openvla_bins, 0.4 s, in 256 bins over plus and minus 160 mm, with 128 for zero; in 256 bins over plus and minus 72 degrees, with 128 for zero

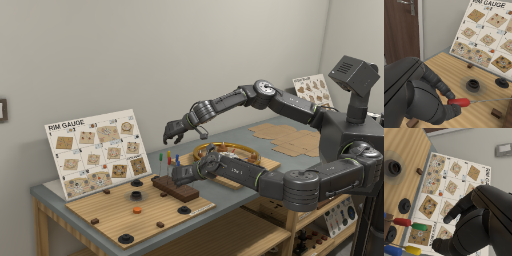R -82 56 1633, -21 57 79, -96 3 -28, 15, tips 12 20 105, 13 58 106, 6 37 62, -8 33 55, -18 33 49. L -45 175 1457, -18 42 89, 98 2 19, 1, tips 13 -29 105, 13 -49 106, 5 -37 56, -8 -34 50, -17 -32 46. Base. Camera 787, 7 -95 -31

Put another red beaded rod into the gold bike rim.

124 166 141 128 128 129 48 128 128 128 128 128 128 128 128 128 128 128 128 128 128 128 128 128 128 128 128 128 1 128 128 128 128 128 128 128 128 128 128 128 128 128 128 128 128 128 128
